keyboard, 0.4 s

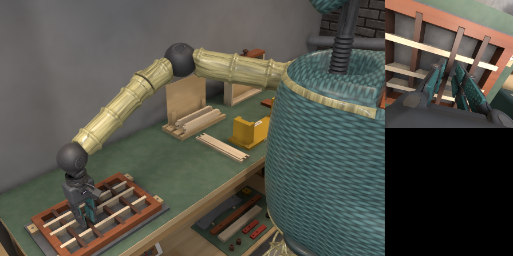R -361 816 844, -1 100 0, -72 0 -69, 24. Base. Camera 876, -1 51 86, 100 2 0

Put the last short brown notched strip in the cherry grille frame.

> r75 z80
